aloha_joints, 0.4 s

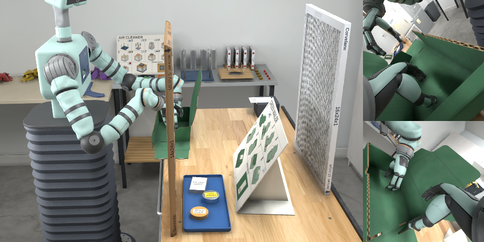R joints 20 28 -25 118 51 -76 29, 456 -99 1059, 27 15 -95, 76 57 31, 63, tips 13 1 105, 18 77 105, 3 77 105. L joints 37 19 -30 80 91 -93 -31, 462 50 965, 7 -1 -100, 4 100 0, 49, tips 13 -8 104, 18 -71 105, 3 -70 105. Torso joints 402. Base. Camera 481 -1935 1821, 1 92 -39, 100 -1 -2
[0.650, 0.324, -0.519, 1.389, 1.591, -1.616, -0.537, 0.61, 0.013, -0.008, 0.104, 0.018, -0.071, 0.105, 0.003, -0.070, 0.105, 0.356, 0.494, -0.430, 2.068, 0.886, -1.333, 0.510, 0.78, 0.013, 0.001, 0.105, 0.018, 0.077, 0.105, 0.003, 0.077, 0.105, 0.402, 0.000, 0.000, 0.000]

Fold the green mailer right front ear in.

[0.643, 0.313, -0.522, 1.366, 1.569, -1.598, -0.558, 0.64, 0.015, -0.010, 0.105, 0.018, -0.077, 0.105, 0.003, -0.070, 0.105, 0.361, 0.725, -0.410, 2.083, 1.288, -1.262, 0.200, 0.79, 0.013, 0.001, 0.104, 0.018, 0.077, 0.105, 0.003, 0.077, 0.105, 0.401, 0.000, 0.000, 0.000]
